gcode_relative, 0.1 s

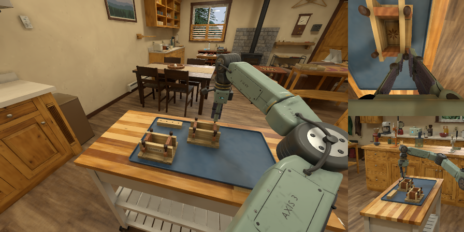R 793 -77 1028, 0 0 -100, 100 -4 0, 13. Base. Camera 243 18 1370, 82 17 -55, 20 -98 0

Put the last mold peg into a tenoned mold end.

G91 G1 X0.0 Y0.0 Z-2.2 A0.0 B0.0 C0.0 S7.8
